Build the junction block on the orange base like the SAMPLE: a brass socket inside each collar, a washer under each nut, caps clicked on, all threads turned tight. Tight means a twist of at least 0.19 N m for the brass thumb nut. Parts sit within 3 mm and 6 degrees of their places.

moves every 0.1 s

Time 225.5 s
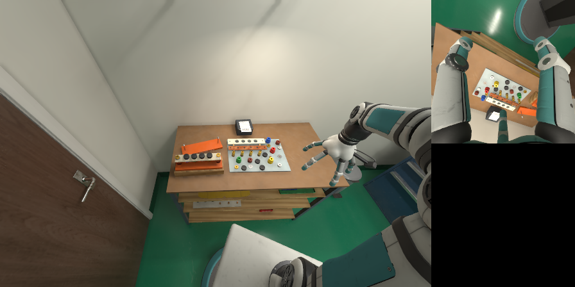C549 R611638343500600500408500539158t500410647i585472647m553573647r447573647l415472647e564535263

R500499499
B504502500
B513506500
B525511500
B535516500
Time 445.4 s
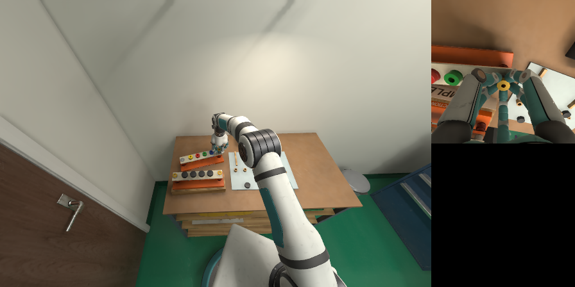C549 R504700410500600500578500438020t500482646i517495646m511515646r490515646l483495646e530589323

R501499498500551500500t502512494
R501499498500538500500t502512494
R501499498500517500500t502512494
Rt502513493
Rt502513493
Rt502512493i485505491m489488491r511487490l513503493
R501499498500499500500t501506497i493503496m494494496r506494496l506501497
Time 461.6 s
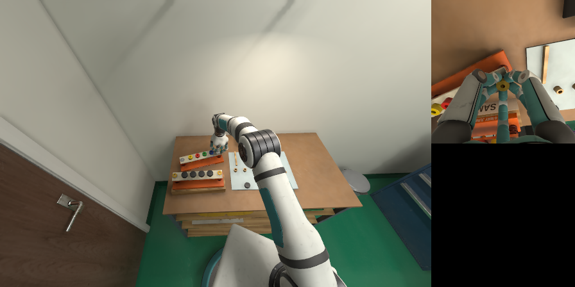C549 R504701410500600500544500410020t500482647i516494646m510514647r489515647l482494646e530590323

R500498498500498500500t500513493i485506491m487487490r512486490l513503493
R500498498500495500500t500506497i493503496m494494496r505493496l506501497
R500497498501487500500t500499500i500499500m501500500r500500501l500500501
R500497498501478500500r500501500l499500500
R500498498500465500500i500499500m500501500
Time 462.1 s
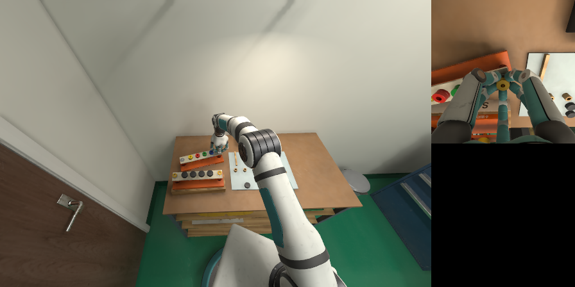C549 R504700410500600500565500424023t500480647i518494647m512516647r488516648l481494647e530589323

R500498498500454500500t500500499i500500499m500500499r500501499l499500499
R501498498500450500500t500499499i501499499m501501499r499502499l498499499
R501499499500449500500t500494499i505498499m504504499r497505499l495498500
R501499499500448500500t500495500m504505499r497504500
R500499498500449500500i504499500m502504500l497499501
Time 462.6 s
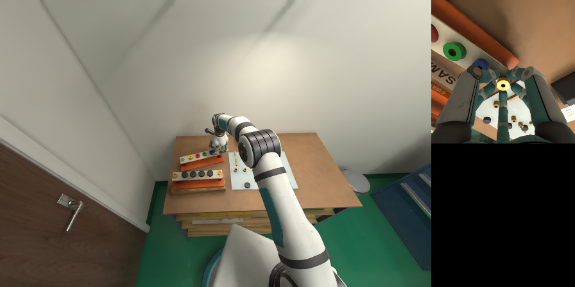C549 R504700410500600500600500510033t500475646i523492646m515520646r486520646l477492646e530589323

R500498498500449500500m501501501
R501499499500449500500
R501499499500449500500
R501499499500448500500
R500498499500448500500
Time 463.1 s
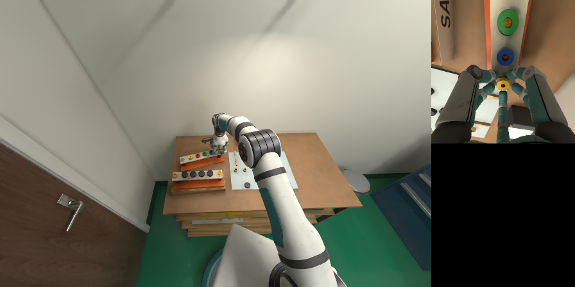C549 R504700410500600500548500588034t500475646i524492646m515520647r485520647l476492647e530589323

R501498498500449500500
R501499498500449500500
R501499499500449500500
R500499499500449500500
R500498499500449500500
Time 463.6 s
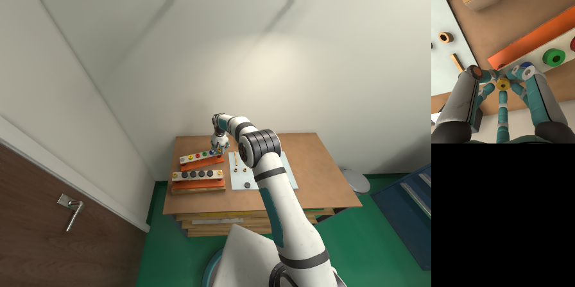C549 R504701410500600500463500593034t500475646i524492646m515520647r485520647l476492647e530589323

R500498498500449500500
R501498498500449500500
R501499499500448500500
R501499499500448500500
R500499498500449500500
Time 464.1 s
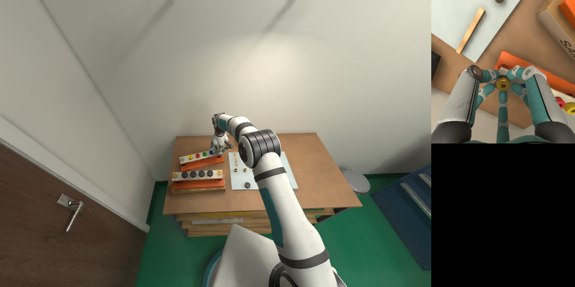C549 R504701410500600500401500512034t500475646i524492646m515520647r485520647l476492647e530590323

R500498498501449500500
R500498499501449500500
R501498499500449500500
R501499498500449500500
R501499498500449500500
